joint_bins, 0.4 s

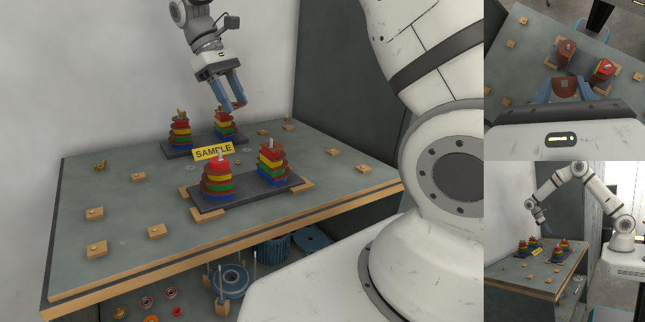R joints -6 35 91 -12 82 -19, 541 1 185, -44 -25 -86, -49 87 0, 49. Torso joints 507. Base. Camera -33 296 372, 78 -42 -46, -48 -88 -1

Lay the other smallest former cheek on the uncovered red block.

82 97 193 87 76 76 91 128 128 128 128
